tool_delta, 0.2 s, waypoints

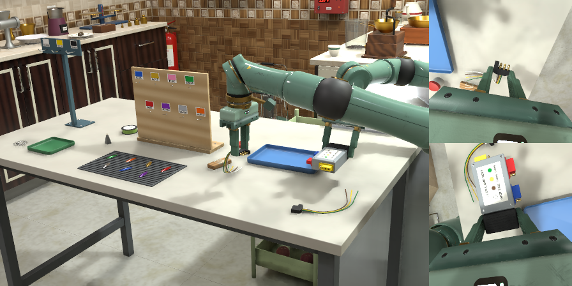R 313 526 1359, -26 89 -37, -84 -2 54, 64. L 43 493 1321, -2 100 0, -63 -1 -78, 32. Camera 606, -2 34 94, 100 5 0

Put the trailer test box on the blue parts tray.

R518509476488502502490 L510466459498488504490
